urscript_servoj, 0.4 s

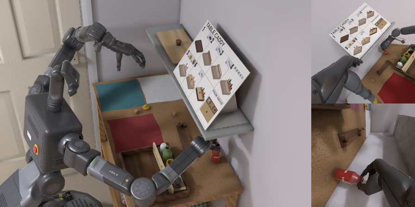R joints 86 64 -59 79 101 -48 -87, 683 -406 110, 74 -19 -64, 26 97 1, 8, tips 16 29 124, 16 60 125, 7 43 65, -9 41 57, -21 41 52. L joints 137 26 -65 96 -88 84 -136, 451 -11 392, 20 -16 -97, -77 58 -26, 96, tips 15 12 123, 21 -106 124, 4 -106 125, -13 -107 122, -28 -104 102. Torso joints 146. Base. Camera -270 -1378 1468, 41 65 -64, 86 -52 2
servoj([1.5034, 1.1246, -1.0284, 1.3841, 1.7620, -0.8332, -1.5139]) # right
rq_move(234) # right
set_thumb([0.016, 0.029, 0.124]) # right
set_index([0.016, 0.060, 0.125]) # right
set_middle([0.007, 0.043, 0.065]) # right
set_ring([-0.009, 0.041, 0.057]) # right
set_little([-0.021, 0.041, 0.052]) # right
servoj([2.3920, 0.4461, -1.1397, 1.6801, -1.5332, 1.4700, -2.3813]) # left
rq_move(0) # left
set_thumb([0.015, 0.012, 0.123]) # left
set_index([0.021, -0.106, 0.124]) # left
set_middle([0.004, -0.106, 0.125]) # left
set_ring([-0.013, -0.107, 0.122]) # left
set_little([-0.028, -0.104, 0.102]) # left
set_torso([0.146])
set_base([0.000, 0.000, 0.0000])

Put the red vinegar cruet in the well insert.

servoj([1.4753, 1.2699, -0.9923, 1.5622, 1.7909, -0.8347, -1.4445]) # right
rq_move(255) # right
set_thumb([0.018, 0.053, 0.116]) # right
set_index([0.020, 0.039, 0.117]) # right
set_middle([0.007, 0.044, 0.063]) # right
set_ring([-0.010, 0.041, 0.057]) # right
set_little([-0.021, 0.041, 0.051]) # right
servoj([2.3914, 0.4471, -1.1396, 1.6810, -1.5332, 1.4697, -2.3812]) # left
set_base([0.000, 0.000, 0.0006])
